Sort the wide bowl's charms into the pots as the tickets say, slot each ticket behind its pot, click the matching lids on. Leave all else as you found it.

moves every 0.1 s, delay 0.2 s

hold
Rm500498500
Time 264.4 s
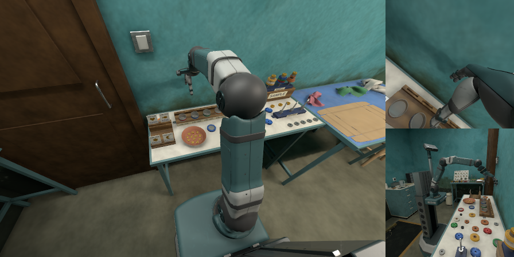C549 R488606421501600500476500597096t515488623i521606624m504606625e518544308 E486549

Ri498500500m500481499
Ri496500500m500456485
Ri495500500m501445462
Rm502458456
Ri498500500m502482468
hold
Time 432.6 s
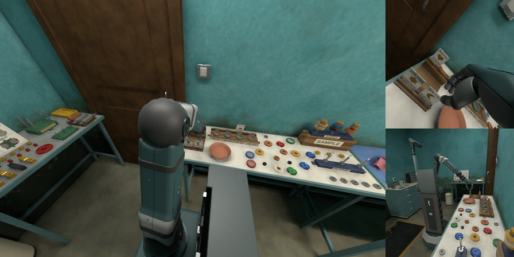C539 R505646403510599509519490598017t515531624i521563625m504563626e478542302 E421539

R495507502500501502500t500502500i500498500m500497499
R491514504501502504500i500499500m500498500
R494521503501502503500t500506498i500497499m500497499
R498526501t500501500i499500500m499500500
R499523500t500503499i500498499m500499499
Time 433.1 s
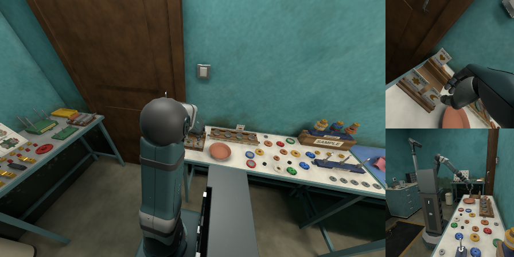C539 R503649403507599509521490597014t515533624i521562625m504561625e479543305 E421539

R500517500t500506499i500496499m500498499
R500509499t500499501i500499501m500500501
Rt500499501i500502501m500500501
R500500500t500495501i500501501m500501501
hold
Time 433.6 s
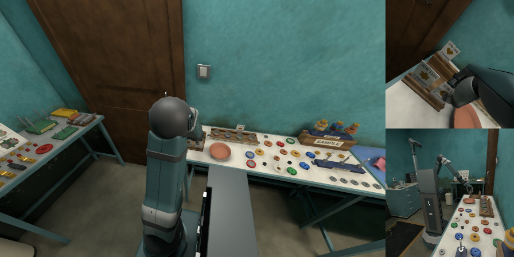C539 R503659404506599509522490597008t515537623i521559625m504560625e480546311 E421539

Rt500503500i500496500m500495500
Ri500496500
Ri500495500m500495500
Rt500503500i500495500m500494500
Rt500503500i500495500
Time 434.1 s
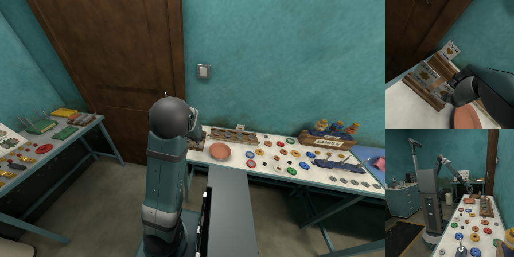C539 R503659404506599509522490597003t516538624i521556625m504555625e480546311 E421539

Ri500495500
Rt499500500i500499500m500498499
Rt500504498i500497498m500497498
Rt501508497i499496497m500496498
Rt501510496i499495497
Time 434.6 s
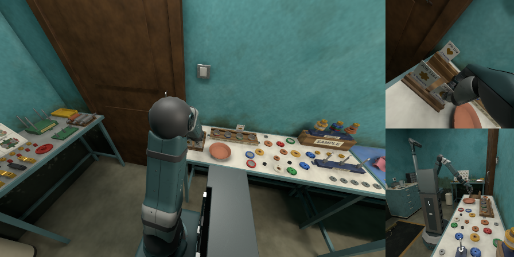C539 R503659404506599509522490597000t515538624i521552626m504552626e480546311 E421539

hold
Rt501509497
Rm501496498
R500496500
R500492500
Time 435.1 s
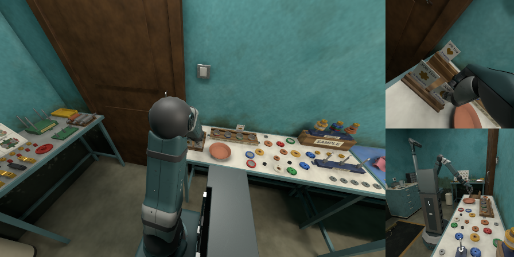C539 R503659404507599509522490597000t515540623i521552624m504552626e480546311 E421539

R500488500
R500484500
R500476501
R502470504500499499500
R512472515499499498500
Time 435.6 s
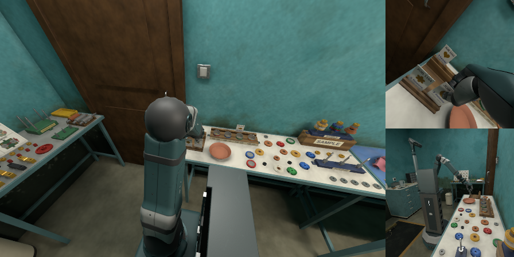C539 R503651404506599509522489597000t516540623i521552625m504551625e479544306 E421539

R522477529499499497500
R529487539499500497500
R531496542500501497500
R533500543500501497500
R533501543500500497500
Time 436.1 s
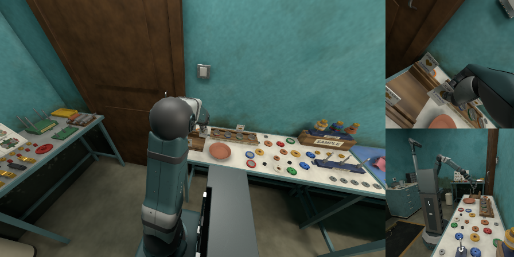C539 R515641420511599508521490597000t516540623i521552625m504551625e483547314 E421539

R533500542500500497500
R533500542500500497500
R533501542500500497500
R531504541501500497500
R524513532501500498500
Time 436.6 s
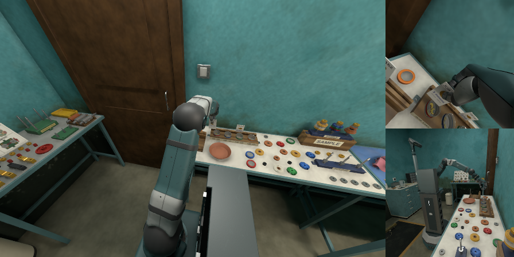C539 R533641443516599506520491598000t516540623i521552625m504551625e492562333 E421539

R516522521501500498500
R508523510
R503519503
R500511500
hold
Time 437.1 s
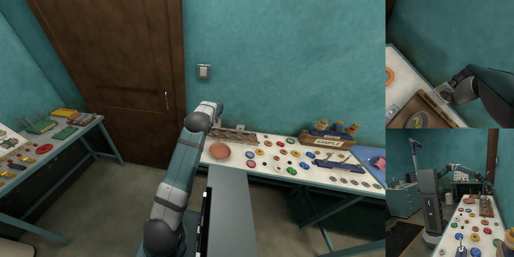C539 R540651453518598507520490597000t516540623i521552625m504551625e497575342 E421539

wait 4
R499500500
hold
hold
hold
R500500501498496497500
R500501502497493494500
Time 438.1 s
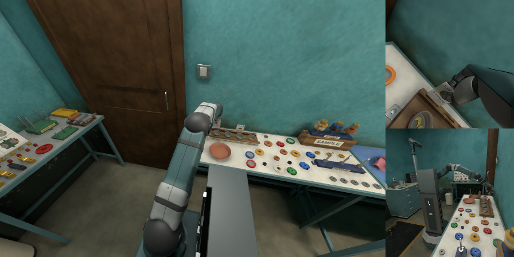C539 R540652453518598507520489597000t516540623i521552625m504551625e497575342 E421539

R500502502
R500503502
R500505501
R499508500
R499509500
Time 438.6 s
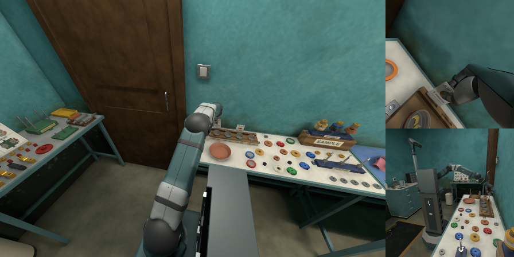C539 R540653454522597506513491599000t516540623i521552625m504551625e497577343 E421539

R500508500
R501505500
hold
R500500500
hold
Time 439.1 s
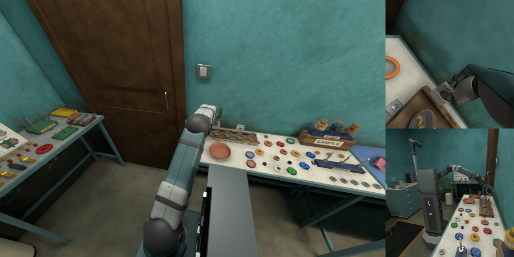C539 R540657454522597506513491599000t516540623i521552625m504551625e498578344 E421539

Rt500506498i500497499m500497498
Rt500502500i500499500m500499500
Rt500499500i500501500m500501500
Rt500497500i500503500m500503500
Rt500495500i500505500m500505500
Rt500491500i500508500m500511500
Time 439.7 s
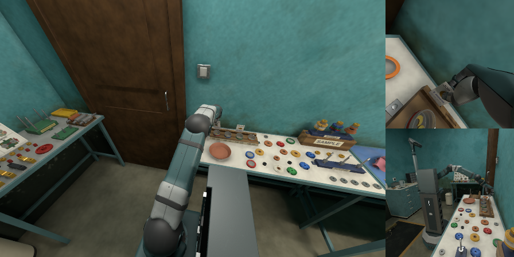C539 R540657454522597506513491599000t515539624i521553625m504552626e498578344 E421539

Rt500494500m500509500
hold
hold
Rt500500501
hold
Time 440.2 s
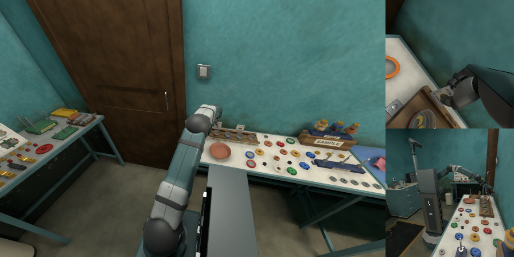C539 R540657454522597506513491599017t515531624i521562625m504563625e498578344 E421539

R500499500i500501501
R500497500
R500493499
R500488499
R500482500
R499476500
R499474500500501501500
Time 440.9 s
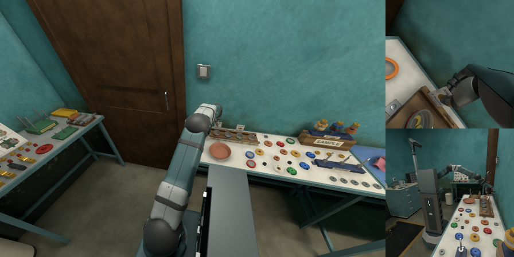C539 R540653453522597506513491599017t515531625i521563626m504563625e497576343 E421539

R497474499501502502500
R488473495502503504500
R476474490502503505500
R465483487501502506500
R459494485501502507500
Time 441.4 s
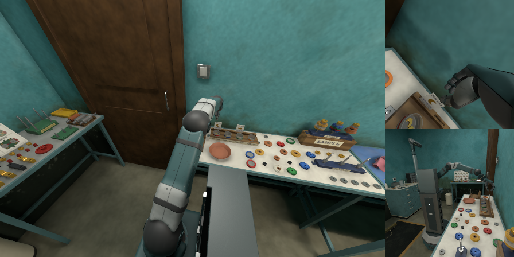C539 R536639452519598507517489598017t515531625i521563626m504563625e494568338 E421539

R456499485501501506500
R456499484501501506500
R456500484501501506500
R456501485501500506500
R459501487501500506500
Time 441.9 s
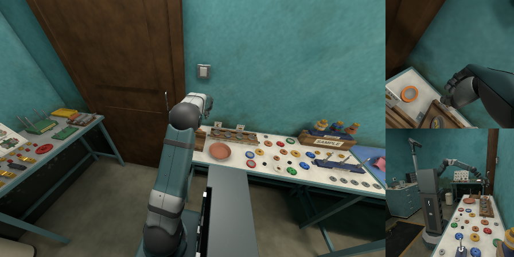C539 R514636444508599510521489597017t515531625i521563626m504563625e484557329 E421539

R464500488500500505500
R471500490500500504500
R478500493500500503500
R487500496
hold
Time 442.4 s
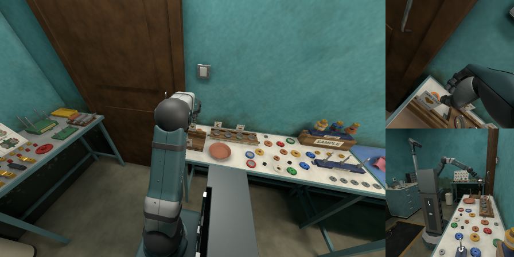C539 R495636438499599511521489597017t515531625i521563626m504563625e479552323 E421539

hold
hold
R499509499500501501500t500504499i500497499m500499499
R499518498500502502500t500508498i500494498m500498499
R499522498t500503499i500497499m500499500
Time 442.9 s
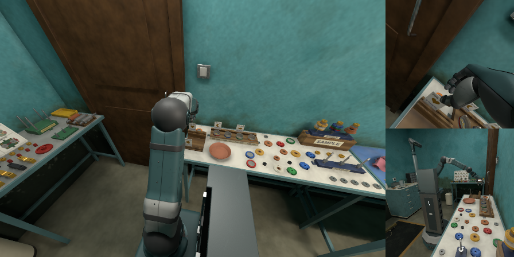C539 R492636437498599511522489597017t515531625i521563626m504563625e478552322 E421539

R500522499t500504499i500497499m500499500
R500520499t501506498i500496499m500498499
R500515500t501507498
R500507500i500497499m500498499
Rt500501500i500499500m500499500
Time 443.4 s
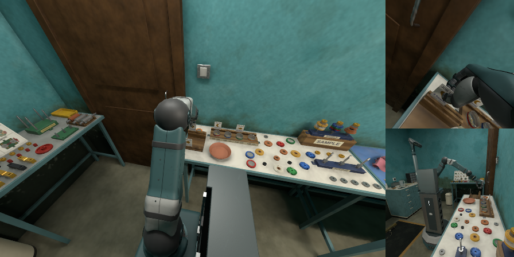C539 R492648436496599511523490597002t516541622i521556624m504560624e479554326 E421539

R500501500t499499500
hold
Rt500499500
Rt500499501i500501501
Rt500502500i500499500m500499500
Rt500504499i500497499
Rt500505499i500496499m500498500
hold
R500498500
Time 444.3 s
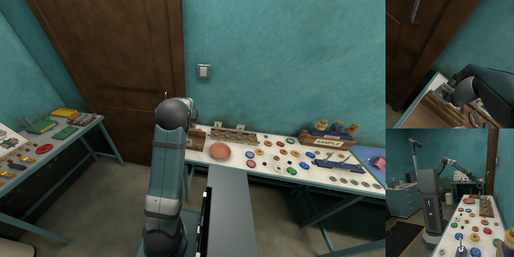C539 R492649436496599511523490597000t516542622i521555624m504558624e479555327 E421539

R500495500t500504499i500496499m500498500
R500490500
R500486500i499495499
R500482500t501505498i499495498m500499500
R500478500
R500482500m500498499
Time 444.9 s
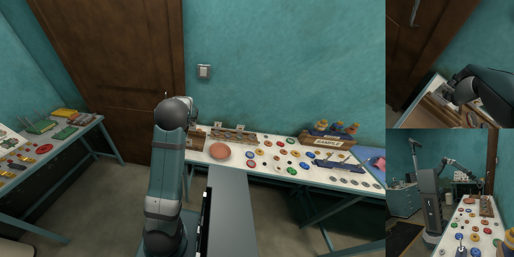C539 R492644436496599511523490597000t515542623i521554625m504556624e479553324 E421539

hold
R500498500
hold
hold
B496500500
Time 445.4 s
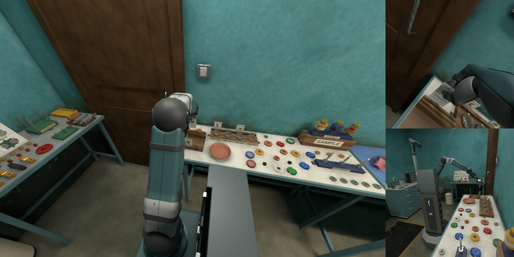C539 R492638436496599511523490597000t516542622i521554624m504556624e478552322 E421539

B485500500
B470500500
B457500499
B448500499
B445500499
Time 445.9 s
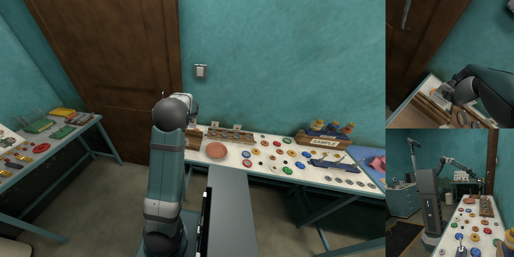C539 R493638436496599511523490597000t516542622i521554624m504556624e479552322 E421539

B446500499
B454500499
B465500500
B480500500
hold
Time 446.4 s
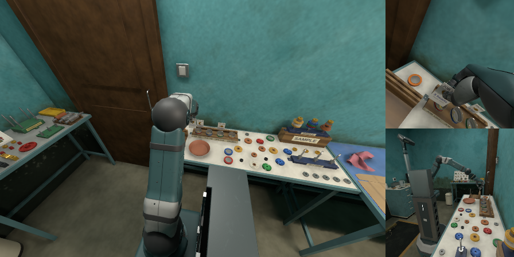C539 R492638436496599511523490597000t516542622i521554624m504556624e478552323 E421539

hold
hold
hold
hold
hold
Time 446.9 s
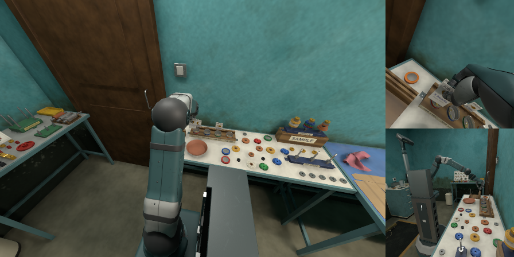C539 R492638436496599511523490597000t516542622i521554624m504556624e478552323 E421539

hold
hold
R510503507500500499500
R521507515499500497500
R531511521499499496500
R536512524499499495500
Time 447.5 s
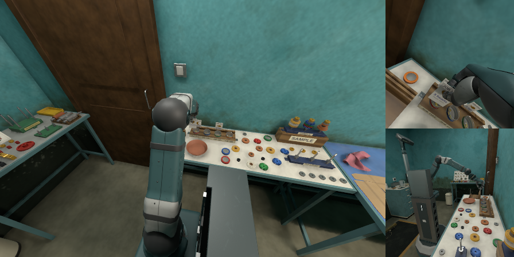C539 R495639438498599511523490597000t516542622i521554624m504556624e480554326 E421539

R538513525499499495500
R538515525500499495500
R534515522500499495500
R528514518500499496500
R520513512500499497500
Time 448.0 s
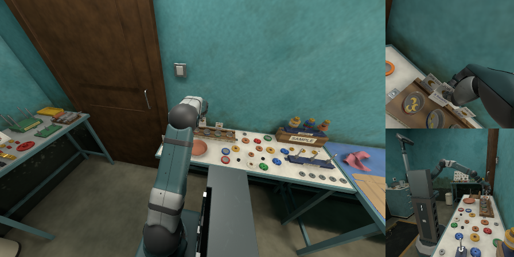C539 R515646451506599509521490597000t516542622i521554624m504556624e488567339 E421539

R513511507
R506506504500500499500
hold
hold
hold
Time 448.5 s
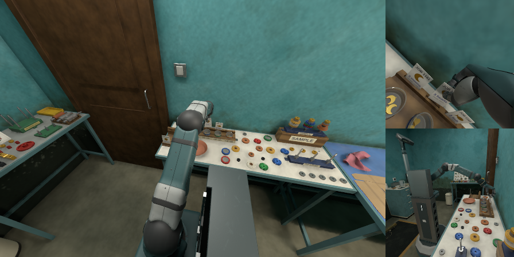C539 R522652456510599508519490598000t516542622i521554624m504556624e491574343 E421539

R500500498504504503500
R500500496506508505500
R500500497504506504500
hold
hold
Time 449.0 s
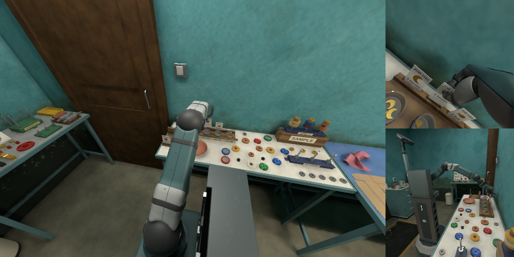C539 R522652456506599513527486595000t516542622i521554624m504556624e491571342 E421539

R500500500500500500500
hold
R500502500
R501505501501500500500
R501506501
R500506500
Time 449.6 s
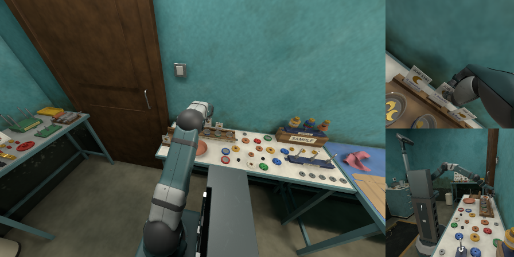C539 R522653456506599513527486595000t516542622i521554624m504556624e491572342 E421539

R500509500
R500511500
R500507500
hold
R500500499
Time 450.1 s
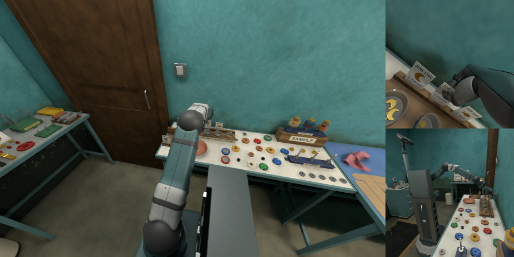C539 R523657456506599514528485595000t516542622i521554624m504556624e491574343 E421539

hold
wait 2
Rt500503499i500498499m500499500
Rt500501500i500499500m500499500
Rt500498500i500502500m500502500
Rt500496500i500504500m500505500
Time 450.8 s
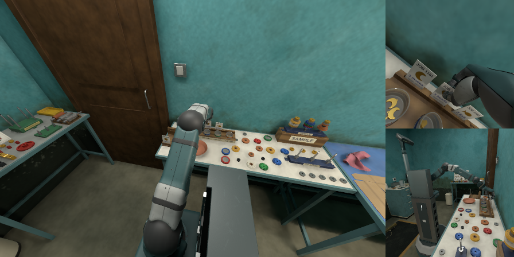C539 R523657456506599514528485595000t515542623i521554624m504556624e491574343 E421539

Rt500496500i500504500
Rt500496500i500504500m500503500
Rt500495501i500503500
Rt500495502i500503501m500501501
Rt500495501
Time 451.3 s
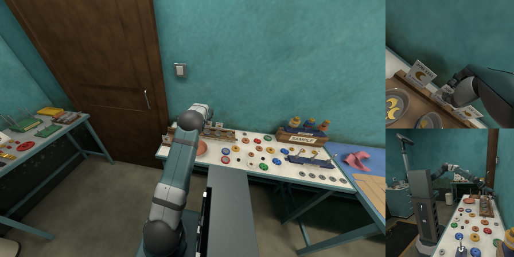C539 R523657456506599514528485595008t515537623i521559624m504561624e491574343 E421539

Ri500502501m500501501
R500499500t500498500m500501500
hold
R500496500
R500491500
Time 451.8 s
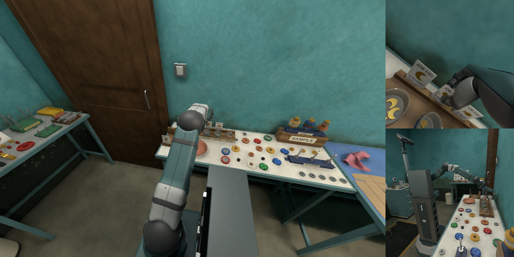C539 R523657456506599514528485595016t515532624i521562626m504562625e491573343 E421539

R500485500
R500478500
R496478498500501501500
R490485494501503504500
R480492488502504506500
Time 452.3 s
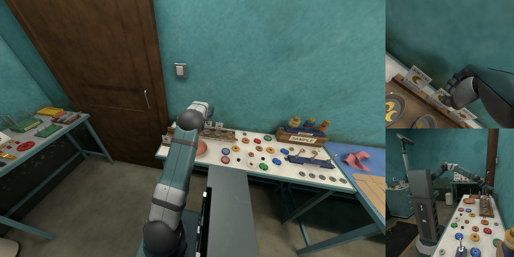C539 R522650456506599514528485595016t515531624i521562626m504563625e490570341 E421539

R468496481502503506500
R459498476502501506500
R456499475501500506500
R455500475501499505500
R454501475501498505500
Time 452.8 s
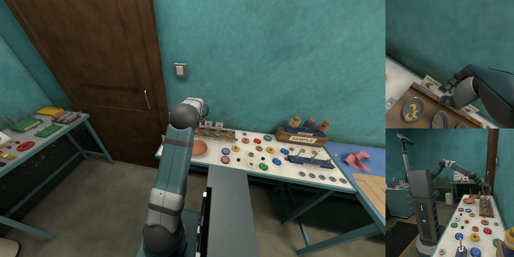C539 R507646447496598518533485593017t515531624i521562626m504563625e483559332 E421539

R454501475500498505500
R455500475500498505500
R454500475500498505500
R453500475500497505500
R453501475500497505500
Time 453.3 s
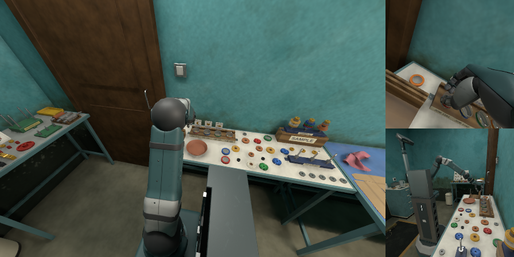C539 R482646433486597519532486594017t515531624i521562626m504563625e475550321 E421539

R454501475500497506500
R456500476499497505500
R458500478499496505500
R464501481499496504500
R471500485500497503500
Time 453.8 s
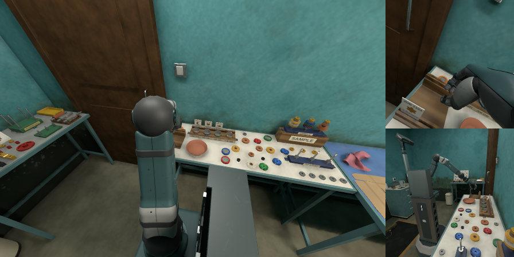C539 R458646420476595518527489596017t515531624i521562626m504563625e469546312 E421539

R481500490500498502500
R491500495
hold
R498500500
hold
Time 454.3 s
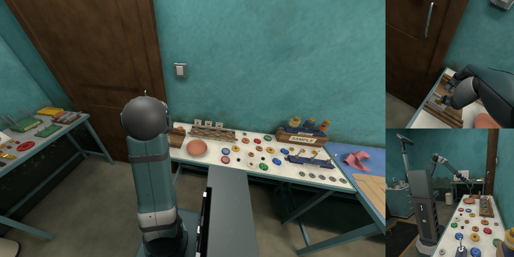C539 R448647414472594517524490597017t515531624i521562626m504563625e467545309 E421539

hold
R499508502500502502500i500499500
R497517503500503503500t500504499i500496499m500499500
R498522502t500502500i500498500m500497500
R499522501t500503499i500497499m500499499
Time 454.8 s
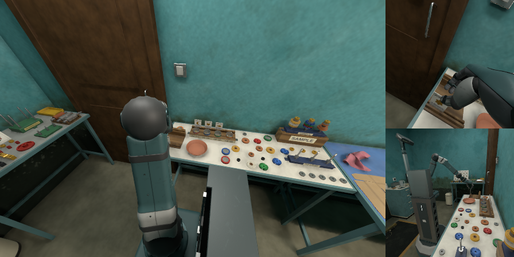C539 R447649415470594517526490596016t515531624i521562626m504563625e466546312 E421539

R500519500t501506499i500496499m500498499
R500515500t501500500i500499500m500499500
R500508499t500503499i500498499
R500503499t500505499i500496499m500497500
Rt499498501i500502500m500500501
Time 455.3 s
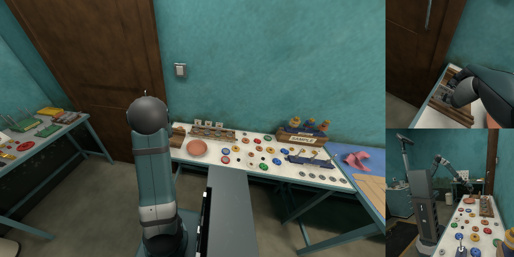C539 R446659415469594517526491596008t516536623i521558625m504560625e466549318 E421539

Ri500504501
Rt499498501i500500501m500497500
Rt500503501m500495500
Ri500496500m500494499
Rt500504500i500496500m500495500
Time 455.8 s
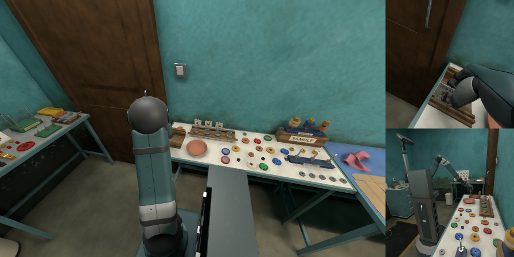C539 R446659415469593517526491596008t515535624i521558625m504558625e466549318 E421539

Rt500505500i500496500m500495500
Rt500505500i500496500m500501500
Rt500502499i500499499m500499499
R500497500t501506497i500497498m500498498
R500494500t501509496i500495498m500495498
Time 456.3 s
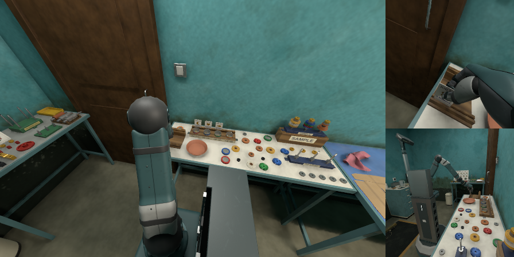C539 R446659415469593518526491596000t515540625i521553626m504554626e466549318 E421539

R500489500i500495498
R500485500t501509497
R500483500i499495498
R500485500
R500485500
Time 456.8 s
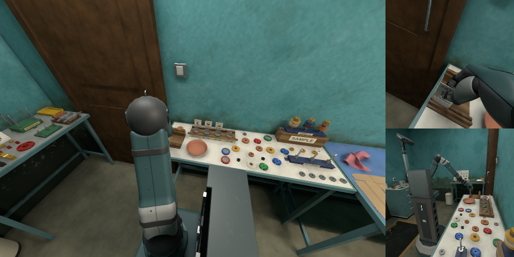C539 R446654415469593518526491596000t515541624i521553625m504553625e466547314 E421539

R500486500
R500490500
hold
hold
hold
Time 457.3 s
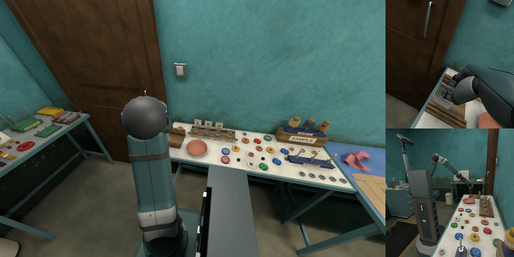C539 R446647415469593518526491596000t515541624i520553625m504553625e467545310 E421539

B497500500
B489500500
B479500500
B470500500
B462500500
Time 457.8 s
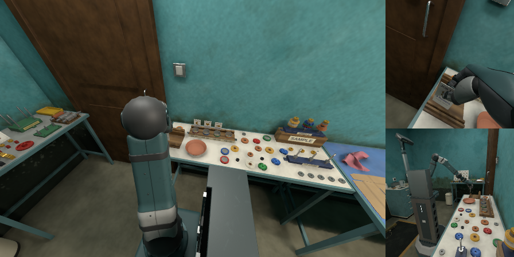C539 R447648415469594517526491596000t515541624i520553625m504553625e467545310 E421539

B455500500
B449500500
B443500500
B438500500
B434500500
